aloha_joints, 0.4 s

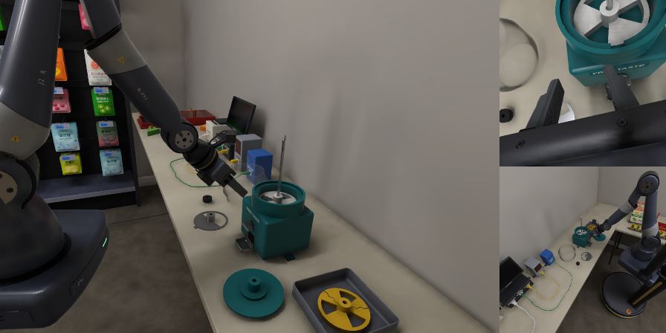R joints -26 30 116 2 -9 -2, 485 208 168, 62 30 -73, 43 -90 0, 50. Torso joints 590. Camera 439 -480 518, 10 92 -39, 99 -9 5
[-0.458, 0.521, 2.019, 0.041, -0.151, -0.029, 0.46, 0.590]

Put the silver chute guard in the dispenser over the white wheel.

[-0.612, 0.670, 2.154, -0.002, -0.433, 0.014, 0.46, 0.590]
